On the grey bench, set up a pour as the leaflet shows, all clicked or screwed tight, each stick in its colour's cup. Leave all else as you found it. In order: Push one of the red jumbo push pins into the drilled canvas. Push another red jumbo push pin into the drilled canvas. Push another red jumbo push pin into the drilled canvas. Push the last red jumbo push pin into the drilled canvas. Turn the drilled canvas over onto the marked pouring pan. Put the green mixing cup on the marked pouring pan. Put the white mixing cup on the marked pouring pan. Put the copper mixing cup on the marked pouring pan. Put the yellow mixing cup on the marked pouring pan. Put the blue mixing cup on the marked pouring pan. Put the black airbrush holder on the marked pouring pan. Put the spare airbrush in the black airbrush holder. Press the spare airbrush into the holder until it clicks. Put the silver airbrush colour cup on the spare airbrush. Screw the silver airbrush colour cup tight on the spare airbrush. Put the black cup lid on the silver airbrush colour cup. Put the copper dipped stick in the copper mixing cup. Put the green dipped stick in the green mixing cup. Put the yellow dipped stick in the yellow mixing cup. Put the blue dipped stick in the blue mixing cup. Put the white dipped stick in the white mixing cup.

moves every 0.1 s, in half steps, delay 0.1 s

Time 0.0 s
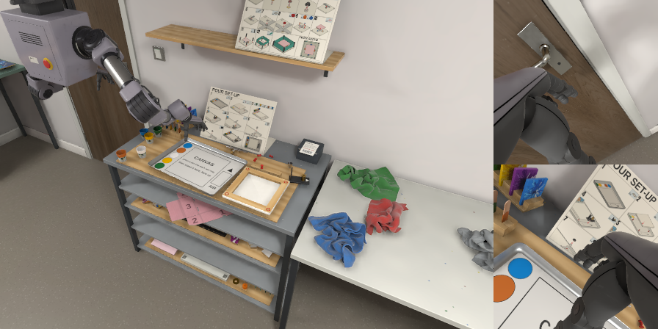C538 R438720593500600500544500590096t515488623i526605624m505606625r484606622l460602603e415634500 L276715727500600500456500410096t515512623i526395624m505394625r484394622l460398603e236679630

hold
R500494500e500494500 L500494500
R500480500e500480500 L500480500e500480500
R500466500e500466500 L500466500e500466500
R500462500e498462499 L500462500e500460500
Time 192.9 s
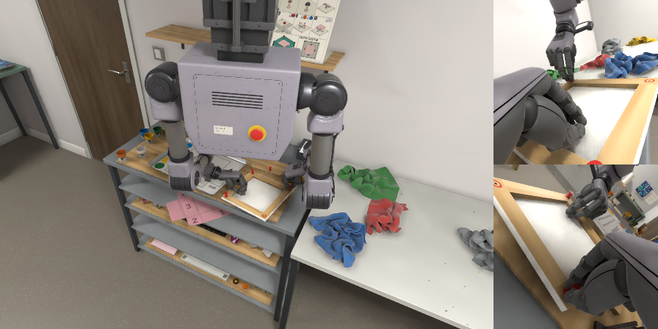C538 R560743518494599510402492519000t515539624i521555626m505552626r488542556l472540550e568678437 L505747512548581467413542476000t514457623i521448625m505449624r488457556l472460552e454679456

R498500499
R498500499500500500500t503524490i499486494m500489493 Lr500500501l500500501
R498502499t501508497i500495498m500496498 Lt501491497i499506498m500505499r500500501
R498504499t500499500i500501500m500501500 Lt502483493i499510496m500508497r500500499
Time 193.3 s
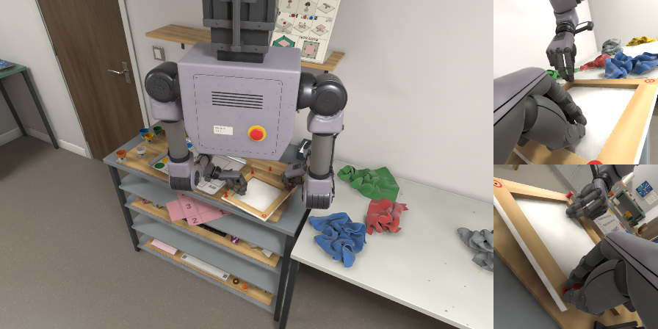C538 R560743518494599510402492519000t515539624i521555626m505552626r488542556l472540550e568678437 L505747512549581467413543476000t514457623i521448625m505449624r488459560l473461554e454678456

Lt503481492i499512495m500510496r500499498l500499498
Ri500501500m500501500 Lr500499497
Rt500500499i500501500m500501500
Rt500498500i500503500m500503500 Lt503483493r500499498l500499498
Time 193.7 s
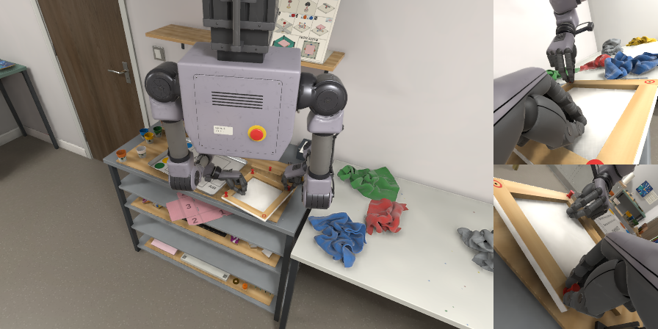C538 R560744518494599510402492519004t515536625i521557626m505554626r488542556l472540550e568678437 L505747512549581467413543476000t514454622i521448625m505450624r488458557l472460553e454678456

Rt500494499i501506499m500509499r500499503l500499503
R498498499t500490499i501508499m500513498r500499505l501498505
R499480497m500510499r500499505l501498507 Lt502491496i499508497m500506498r500499498l500499498
R499462502t500497500i500503500m500504500r500499506 Lt501500500i500503499m500502501r500499498
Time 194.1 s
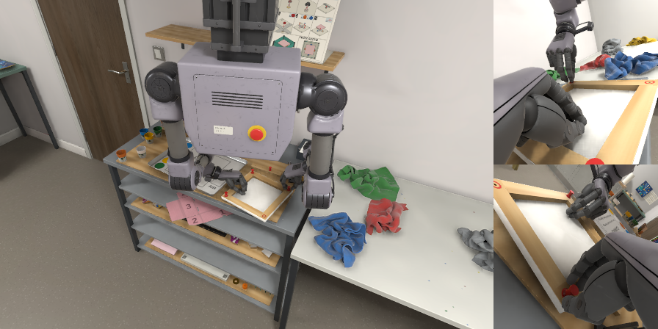C538 R559743518494599510402492519020t515529624i522563625m505564625r488541559l473538554e568678437 L505747512549581467413543476000t514454623i521448626m505450624r488457556l472460551e454678456

R495456518500496500500t500501501r500499505l500500504 Lt500501500i500502500m500501501r500501500l500501500
R486460540500492500500r500499504 Lr500502503l500502503
R476472569500488500500 Lt500500499i500503499r500502504
R470488588500484500500 Lt501496498i500505498m500503500r500501504l500501503
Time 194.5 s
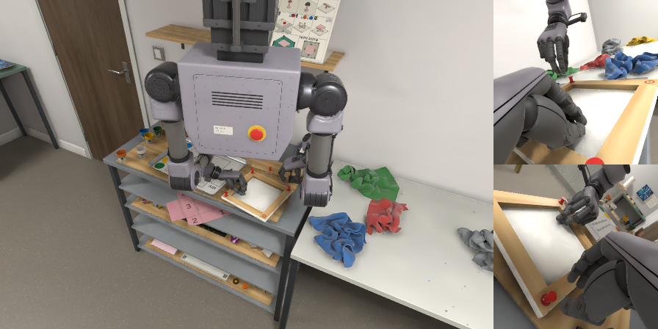C538 R557734526493599510401492514022t515528625i522565625m505565625r489540565l473538559e565679444 L505747512549581468413543476000t515457623i521447626m505449624r488458557l472461552e454678456

R466498600500482500500 L497512496t502488495i499509496m500507498
R465500599500480500500 Lt503481492i499511495m500510496r500499500l500499500
R467500593500482500500 Li499511495r500499498l500499499
R471500582500484500500 Ll500499498
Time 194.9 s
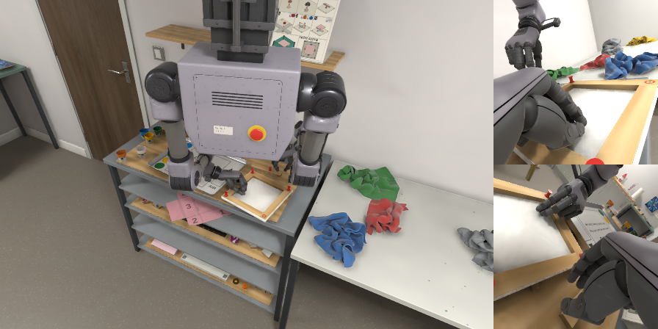C538 R551734544492599509400492502022t515528625i522565625m505565625r489540566l473538559e561676463 L505747512549581467413542476000t514455622i521448625m505450624r488458559l472460553e454679456

R475500570500488500500 Lt503483493i499512495m500510496r500500498
R480500557500490500500
R489500535 Ll500500499
Lt502491496i499508497m500506498r500499498l500499498
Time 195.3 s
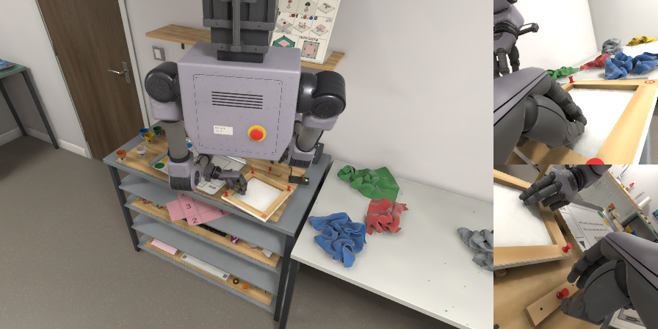C538 R546734558491599508401492494022t515528625i522565625m505565625r489540566l473538559e558669483 L505747512549581467413542476000t514454622i521447626m505450624r488458556l472460551e454678456

Lt501501500i500503499m500502501r500499498
R499502497502500501500 Lt500502500m500501501r500499500l500500501
Li500502499r500501503l500501502
Lr500502504l500502503
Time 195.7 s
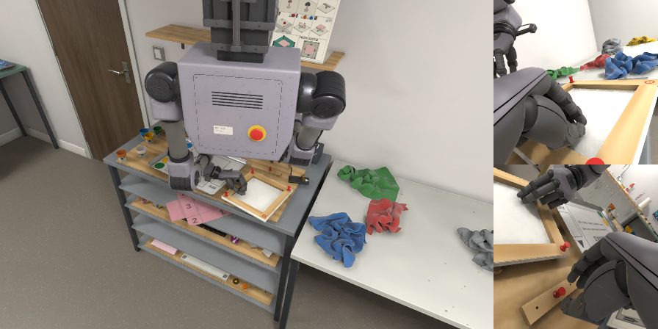C538 R546734558491599509401491494022t515528625i522565625m505565625r489540566l473538559e558669483 L505747512548581467413542476000t515457623i521447626m505449624r488457555l472459551e454678456

Ll500501503
Lr500501502l500501502
R493512501
R478532504499498497500 Lr500500501
R470548505 Lr500500501l500500501
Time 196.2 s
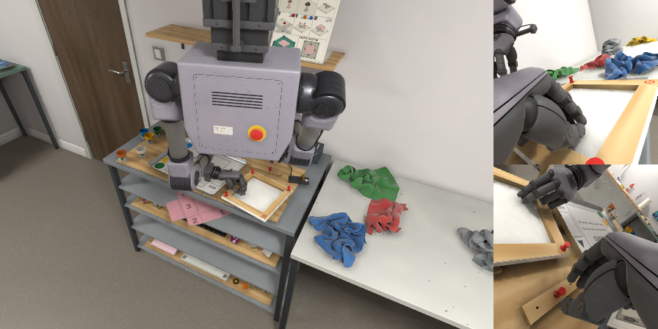C538 R545735558491599509401491494022t515528625i522565625m505565625r489540566l473538559e558669483 L505747512549581467413542476000t515457623i521447625m505449624r488459559l473461554e454678456

R473552504
R486548502
R492538503 Li500503500
R498524499
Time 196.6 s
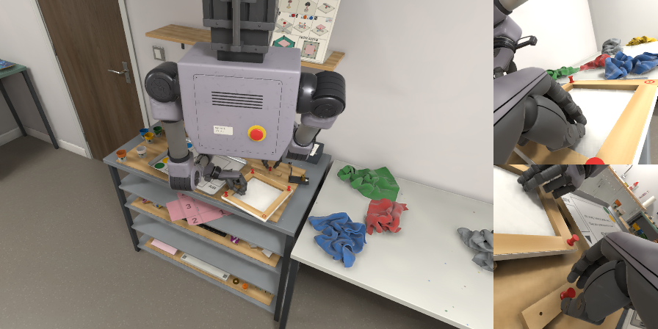C538 R540745559492599508401492493022t515528625i522565625m505565625r489540566l473538559e556666489 L505747512548581467413542476000t515457623i521447625m505449624r488459560l473461555e454679456

Li500503499m500502500
R501504498
hold
hold
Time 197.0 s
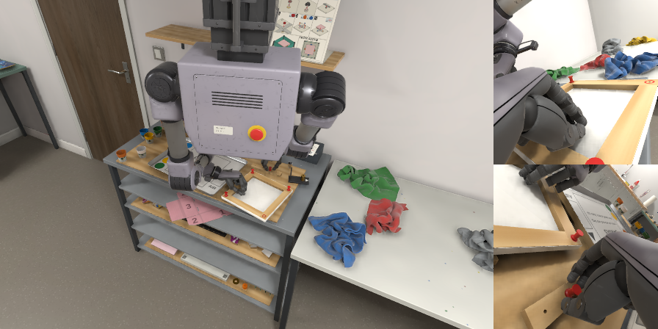C538 R540748559492599508401493493021t516529624i522565625m505565625r489540566l473538559e556665490 L505747512548581467413542476000t514458623i521448626m505449624r488459560l473461555e454678456

Rt499503500i500497500m500497500 Lt501490497i499506498m500506499
Rt499504500i500495500m500495500 Lt502483493i499511496m500509497r500500499l500500499
Lt503481492i499512495m500510496r500499498l500499498
Rt500505500i500495500m500495500 Lr500499497
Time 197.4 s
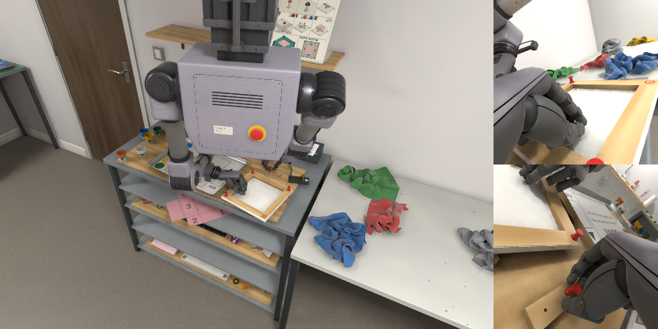C538 R541748559492599508401493493016t515531624i522562625m505562625r489540566l473538559e556665490 L505747512549581467413543476000t514455622i521448626m505450624r488459560l473461554e454678456

Rt500505500i500495500m500495500 Lt503483493i499512495l500499498
Rt500505500i500495500m500495500 Lr500499498l500500498
Rt500505500i499495500m500495500 Ll500500498
Rt500506500i499495500m500495500
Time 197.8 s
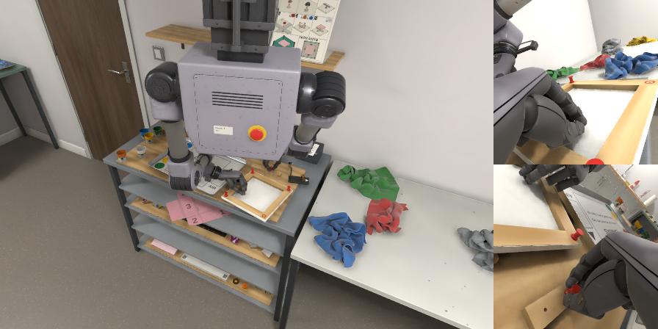C538 R541748559492599509401493493006t515535625i521556626m505556625r489540566l473538559e556665490 L505747512549581467413543476000t514454623i521448626m505450624r488457557l472460552e454678456

Rt500502499i500499499m500499499 Lt502491497i499508497m500506499r500499498l500499498
Rt501506497i500497498m500498498 Lt501500500i500503499m500502501
R497504496t501511496i500495498m500497498r500500497l500500498 Lt500501500m500501501r500501500l500500501
Rt502513496i500494498m500495498 Li500502499r500502503l500501503
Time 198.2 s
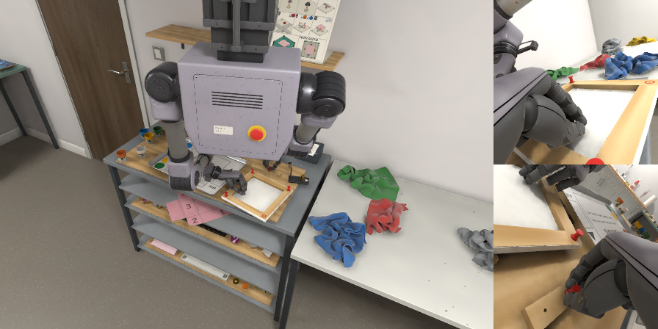C538 R540748559492599508401493493003t515537624i521555625m505555625r489540565l473538559e556665490 L505747512549581467413542476000t515456623i521447626m505449624r488456555l472459550e454679456

Rr500500497l500500497 Lr500502504
Rr500500497 Lt500499499l500501503
Rl500500498 Lr500500502
Rr500500497l500500498
Lr500500501
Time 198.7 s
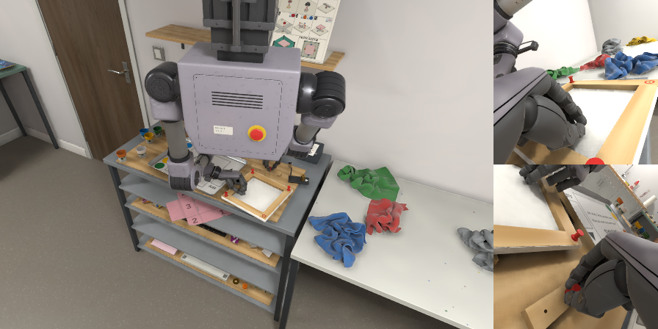C538 R540748559492599508401493493002t515538624i521555625m505555625r489540561l473538556e556665490 L505747512549581467413542476000t515457623i521447626m505449624r488458559l473461554e454679456

R498492499m500494497r500501497l500501498 L498504495
R498472499 L498488495
R500458487499502502500t501510497r500501498l500501498 L501466498
R505452464 L503442508500502500500
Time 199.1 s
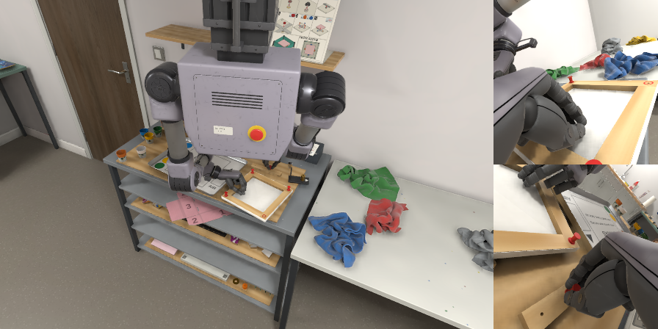C538 R540744559492599508401492493002t515538624i521555625m505555625r488541558l473539553e556666489 L504746511548581467412542476000t515457623i521447626m505450625r488458560l473461554e454679455

R511462436500504500500r500501499l500501498 L502440530500508500500
R516474409500506500500 L504450558497514501500
R518486392499506502500 L506462580497518501500
R521492385499506502500 L505472581499518502500
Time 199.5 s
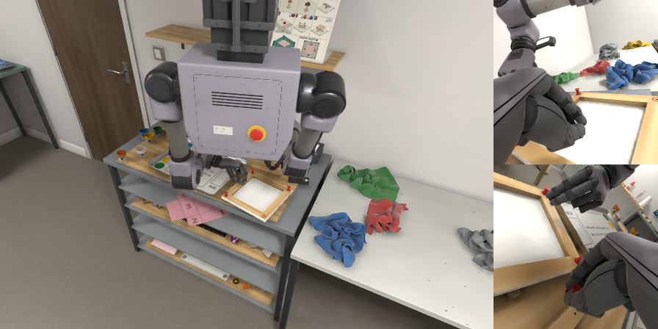C538 R543737542492599509400492497002t515538624i521555625m505555625r488542556l472540551e553675466 L505734521545581463410541482000t515457623i521447626m505450625r488458560l473461554e456678463

R519494384500506500500 L503482560500514500500i500503500
R519494386498506499500 L501492528500508500500
R519494386497506501500 Li500503499
R519494384497508501500 L500502500
